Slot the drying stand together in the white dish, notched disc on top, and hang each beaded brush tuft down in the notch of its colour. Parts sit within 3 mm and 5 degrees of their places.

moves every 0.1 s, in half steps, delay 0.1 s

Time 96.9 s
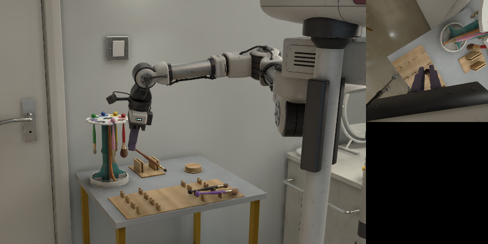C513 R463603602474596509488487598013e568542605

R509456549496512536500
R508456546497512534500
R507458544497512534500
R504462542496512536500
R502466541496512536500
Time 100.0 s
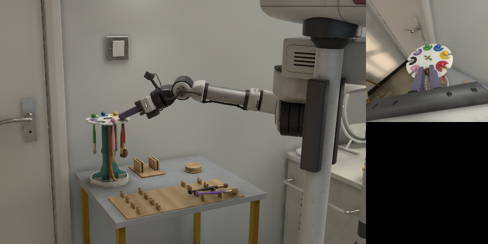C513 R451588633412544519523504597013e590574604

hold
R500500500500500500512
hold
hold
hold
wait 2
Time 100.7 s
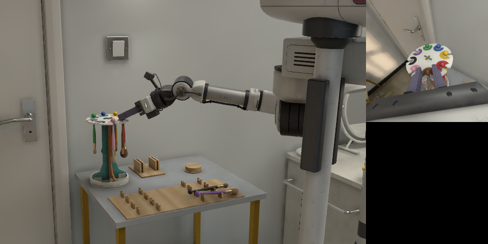C513 R451588633412544519523504597025e590574604

R505494498500498496500
R513484497500496491500
R526474493502494483505
R542472483504492473500
R554476473505490467500
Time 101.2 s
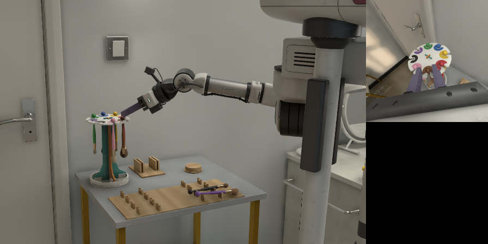C513 R456583631418554516519500598026e592565605

R554486467504488464500
R550498467505488462500
R542510465505486462500
R536518464504486464500
R531524464504488464500
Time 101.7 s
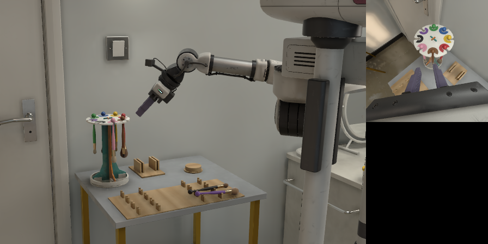C513 R468583622438577511506491599030e593550604

R528528465504488464500
R527530464504488464500
R529534463504488464500
R533538460504488464500
R536544458504488464500
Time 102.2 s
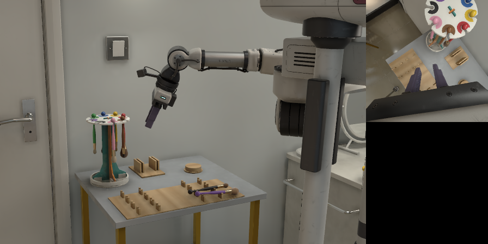C513 R476592612464593510492487599030e587540604

R540550455504488464500
R546554456504488464500
R549558455506488465500
R553562455506488465500
R555564456504488464500
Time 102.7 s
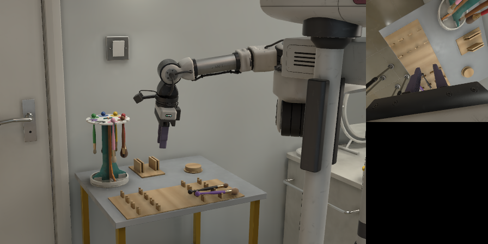C513 R488607600494599513476486596030e580535603

R555566460504490464500
R553564464505488462500
R552562468505488462500
R548560470504488464500
R545558476504488464500
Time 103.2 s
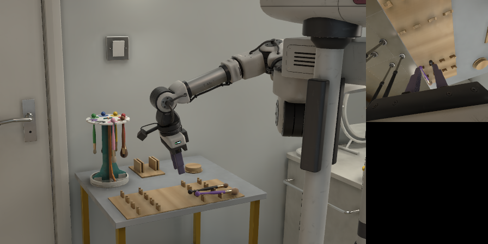C513 R502624591525595518463492593030e568536604

R540552482504488464500
R529540490504490469500
R518524495504492478500
R507512499503494486500
hold
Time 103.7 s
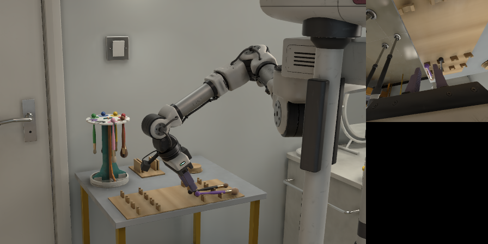C513 R509633588546586524454499589030e556541604

hold
hold
R504506502499502502500
R510514503
R515526505498502504500
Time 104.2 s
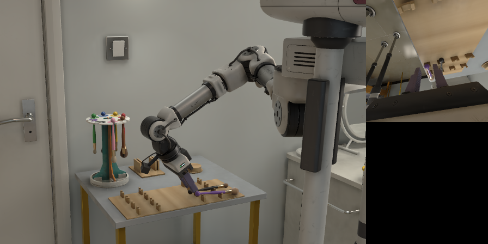C513 R510635589546586524454500589030e556541604

R517530506
R513524506499502502500
R507514504
hold
hold
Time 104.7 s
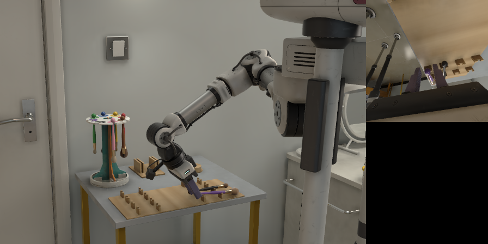C513 R512640590545586523456500590030e559544605

R500500500500500500470
hold
hold
hold
hold
hold
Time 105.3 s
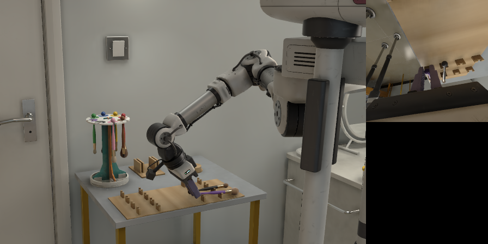C513 R512640590545586523456500590014e559544605

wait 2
R497486501499500502500
R493470501499502506500
R474450498499506515500
R453436497497510523500
R433430496497512530500
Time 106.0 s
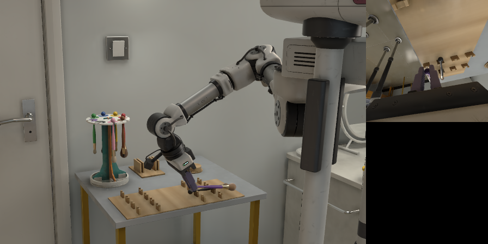C513 R507630590537591520459496591014e563538604

R423430498496512531500e517482497
R416432499495512533500
R413436500497512534500
R412440501497512534500
R411444503497512534500
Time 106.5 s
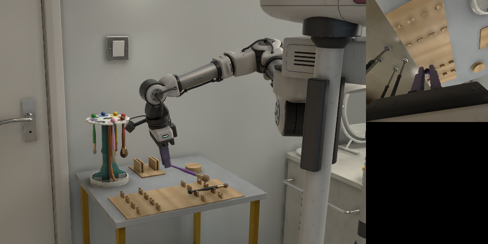C513 R485613589510599514472489595013e565535604

R410448507497514534500
R408454510497514534500
R406460514496514536500
R405464520496512536500
R406464527497512538500
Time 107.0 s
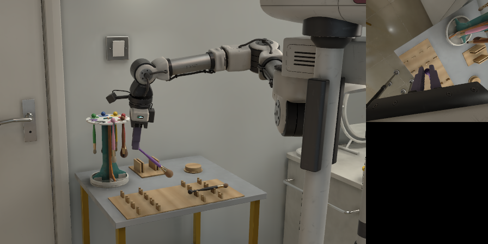C513 R461600592481598510488487598013e561537604

R407466530497514538500
R408464533498514537500
R410464538496512536500
R412464543498512537500
R415466550498514537500
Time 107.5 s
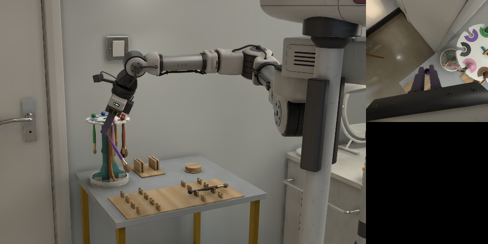C513 R437591602451587511504490599013e556542604

R419470556497514538500
R427478562497512538500
R441488569498512537500
R457496574497512534500
R474504570497510530500
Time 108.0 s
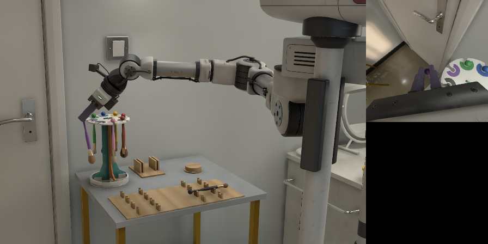C513 R420585618427567515517497598013e552552605

R490510562498508526500
R502512541499506520500
R507508521498506513500
R505504507
hold
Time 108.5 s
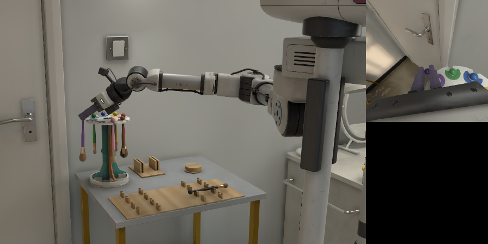C513 R419587628419556518523502597013e556560606

hold
hold
R504500502499500497500
R508500502499500493500
R513500504499500493500
R519500507498500495500
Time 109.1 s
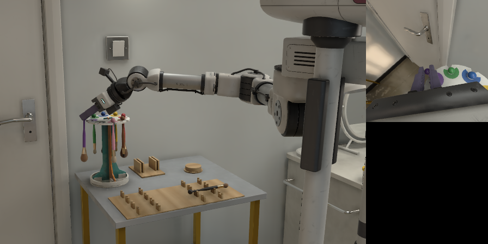C513 R421587628421558518523502597013e557559606

R522500511
R520500510
R516502508
R513504506
hold
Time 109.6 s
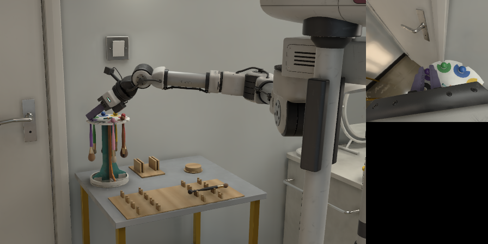C513 R425587631422560518523502597013e561559607

R502502501
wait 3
R500502500500500500512
hold
hold
R500500500
hold
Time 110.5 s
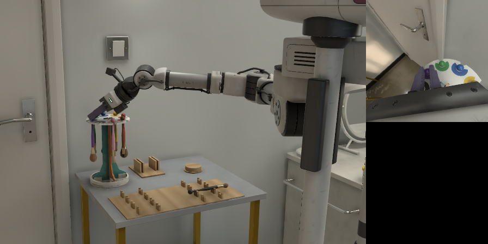C513 R426588631422560518523502597023e561559607

hold
R503494499502498496500
R510484498503496490500
R525470490502492483505
R546458478503490475500
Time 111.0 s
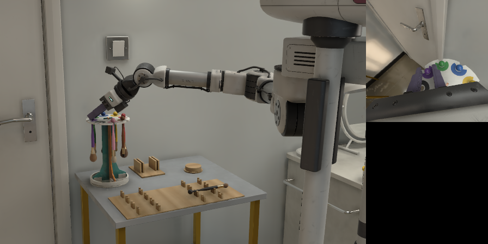C513 R427586631424563517521500598025e561555607

R564458469504488469500
R577468462503486466500
R582486456504486464500
R585504455504486464500
R582524456504486464500
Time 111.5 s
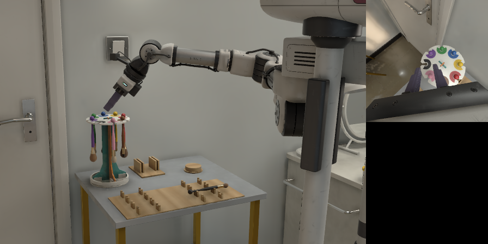C513 R445578621443581512508491599030e569541605

R579540461502486465500
R574552463502486465500
R570560466504486464500
R569564469504486464500
R566566470504486464500
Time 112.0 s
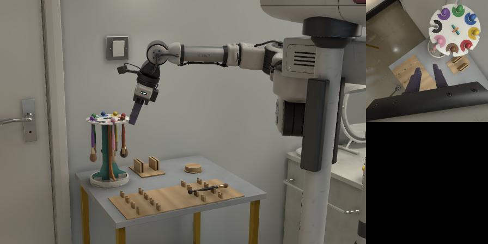C513 R465591611470595510492487599030e573537604

R565568472503486466500
R562570473503488466500
R562570477503488466500
R562572477503486466500
R562572477503486466500
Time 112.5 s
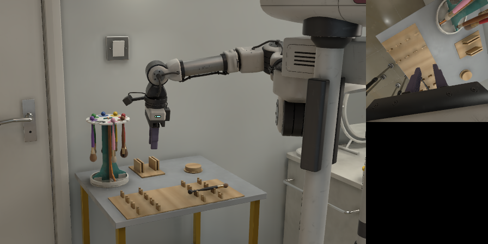C513 R482609604498599512477488596030e571537605

R562572479503488466500
R561570481505488467500
R559568484505486467500
R552562485504486469500
R544554488504488469500
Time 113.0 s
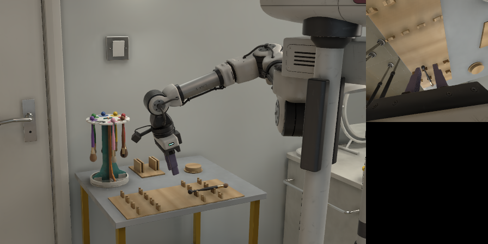C513 R498628599526595518462494592030e564541605

R532540494503490472500
R518526500502492479500
R508514502502494487500
R502506501501498494500
R500500500
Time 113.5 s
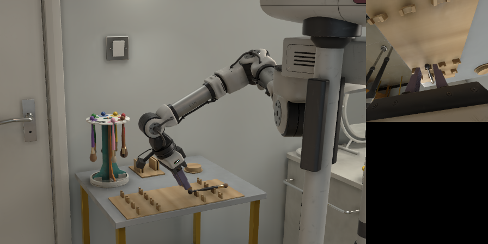C513 R504636598542588522454499589030e557544605

hold
hold
R503506499502498496500
R504514500504496491500
R509524504504496491500
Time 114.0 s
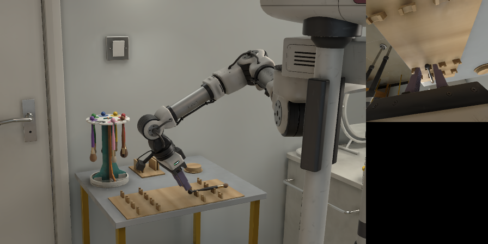C513 R504637598545586524453500589030e555544605

R513528506503498495500
R513522506
R507514504
hold
R502502501
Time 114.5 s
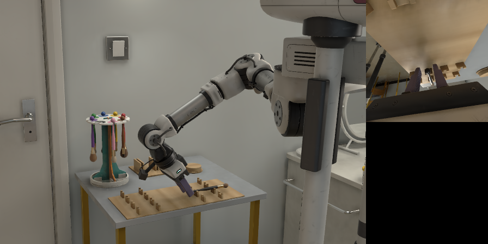C513 R506642600547585525453500588030e554547605

R502500501500500500470
hold
R500500500
hold
hold
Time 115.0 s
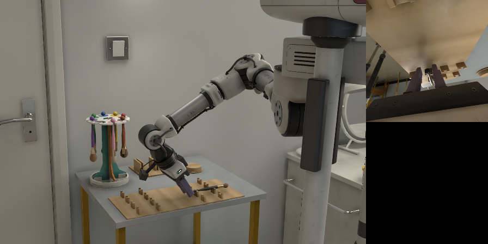C513 R507642600547585525453500588015e554547605

hold
hold
hold
R497486501501500503500
R494472499498502508500
R479454498496504518500
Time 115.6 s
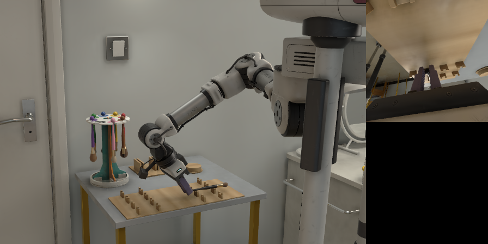C513 R506639600545586525453499588014e556545605

R462442497491506527500
R448436497490508533500
R440438495489508535500e542484501
R436442493491508536500e535496502
R436446495491508536500e529498501
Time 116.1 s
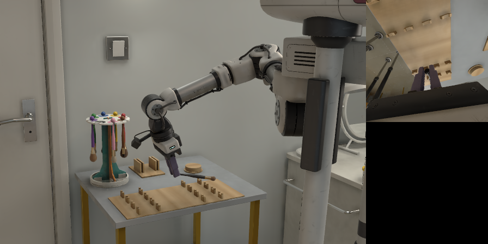C513 R493623598520597515460494591014e566539605

R435446497491508536500
R435446497489506535500
R432448498489506537500
R428452498490508538500
R424454500491508536500
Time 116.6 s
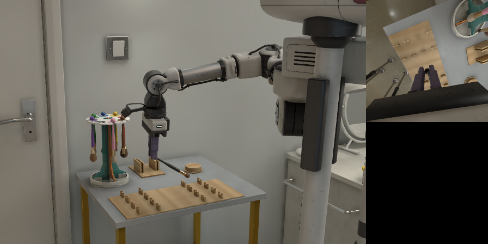C513 R475609598488599506469490595013e571541605

R420456500491508536500
R416458503491508536500
R417458506491506536500
R418456509491506536500
R419452511490508538500
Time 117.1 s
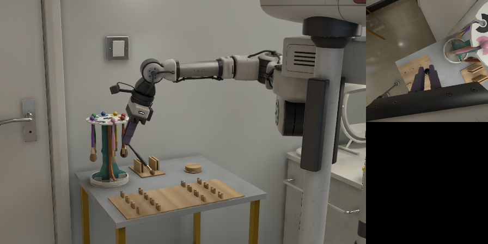C513 R454597599458591500478490597013e568546606

R426454515489508537500
R432458520489508535500
R439464524491508536500
R446472529490508538500
R457480537490508538500
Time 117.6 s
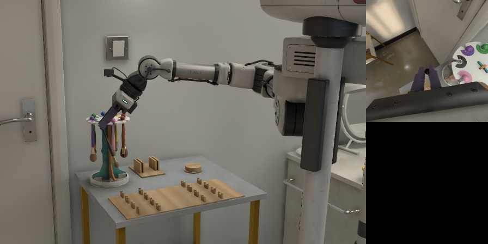C513 R436587604431572496488495599013e567556607

R467490544491508536500
R479500548491508536500
R488506547492506534500
R498506537494504526500
R502504523495504515500
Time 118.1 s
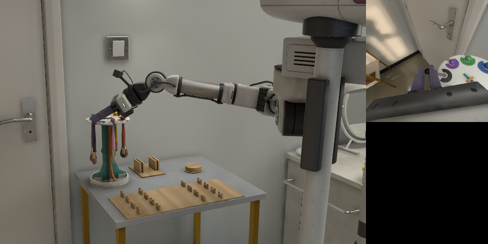C513 R431587616412548496495500600013e571572607

hold
hold
hold
hold
R501500503503500495500
R504498506505500489500
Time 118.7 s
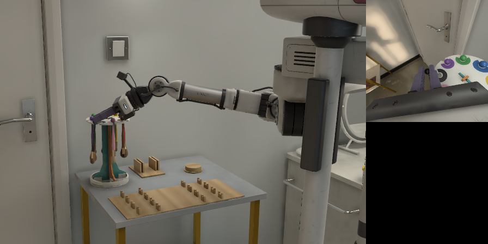C513 R431587617411546496496501600013e572573606

R506498514504500487500
R508500520504500488500
R509500522
R510502521
R506502519
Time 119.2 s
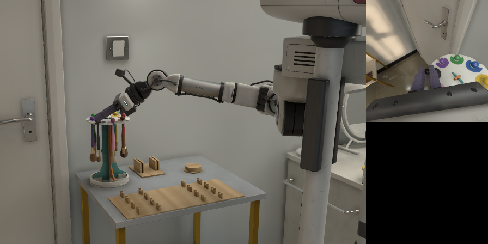C513 R433587621415553498496498600013e571569607

R504502515
R501504507
hold
hold
hold
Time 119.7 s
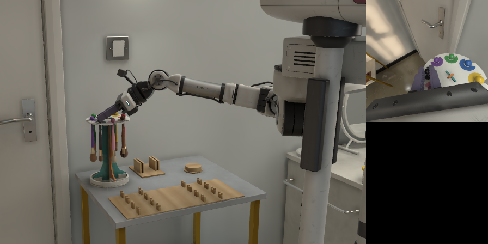C513 R434587624415553498496498600013e571570607

hold
R500500500501500498512
hold
hold
hold
hold
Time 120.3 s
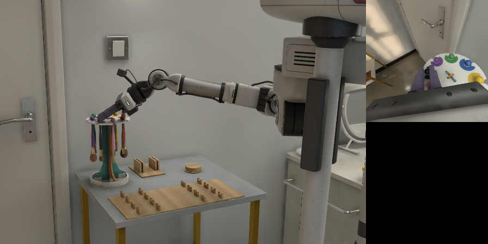C513 R434587624416554498496497600022e571570607

hold
R504496502
R509486500
R519472498499500502540
R530458497499500502540
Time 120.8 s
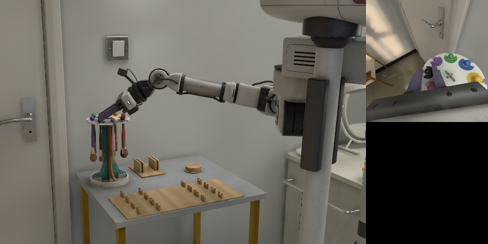C513 R435585624416554498496497600025e573569607

R540450495500500500540
R546446492500500500540
R546448489500500500532
R538454490
R531466491
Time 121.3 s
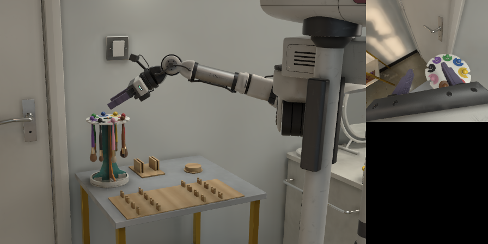C513 R446572622415553498496497600080e583563606

R521478495
R513488497
hold
hold
hold
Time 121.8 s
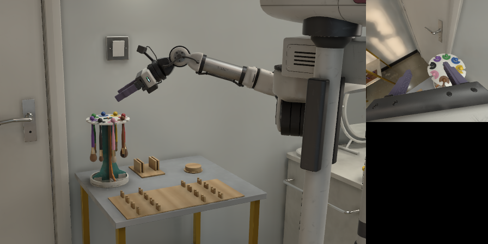C513 R450568621415553498496497600080e585561606

hold
hold
R500498500
hold
hold
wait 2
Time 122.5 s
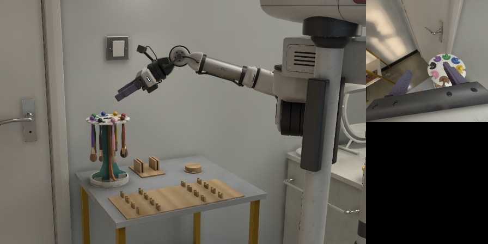C513 R450568621415553498496497600080e585561606

hold
hold
hold
hold
hold
